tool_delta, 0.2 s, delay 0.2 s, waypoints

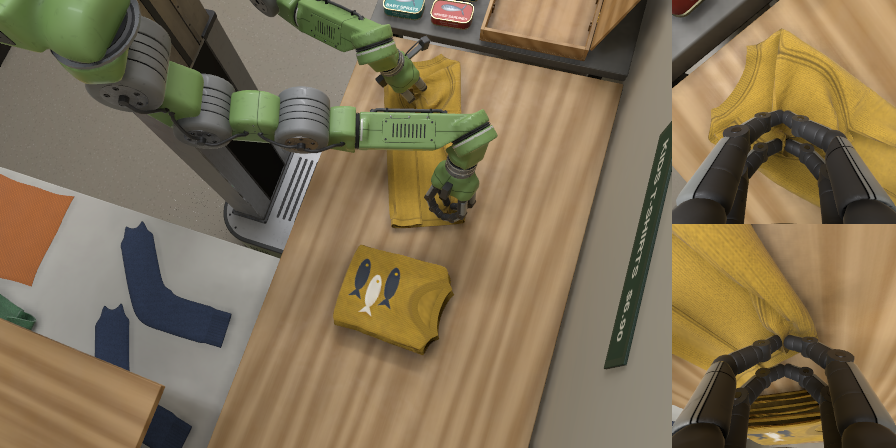R 38 1222 407, -18 95 -26, 82 0 -57, 0, tips 18 -8 145, 18 7 144, -18 5 143, -18 -5 143. L -22 1213 713, 27 95 16, 50 0 -86, 0, tips 18 3 147, 18 -5 148, -18 -8 146, -18 8 145. Base. Camera 2052, -16 94 30, 99 17 0

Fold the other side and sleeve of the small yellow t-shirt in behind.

R492503496497500492500t500526484i500465476m500468478r500532478 L500500500t500470479i500545464m500540471r500461472 B500500500
